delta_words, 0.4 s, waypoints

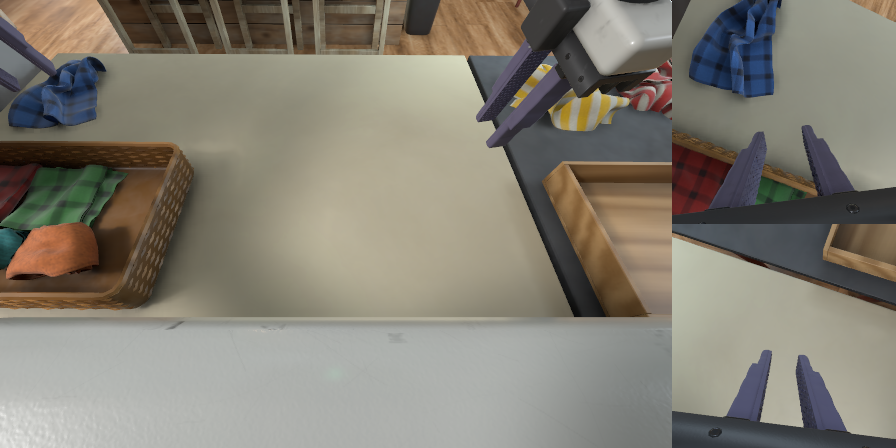R 209 240 289, 0 98 21, 17 21 -96, 30. L -457 228 391, 0 96 30, 86 -15 48, 44. Base. Head 0 60. Camera 1145, 0 87 50, 100 0 0

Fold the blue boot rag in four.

R right 0 L left 38 down 9 away 54 tipaway 11 cw 24 tipleft 10 close 1 B500500500
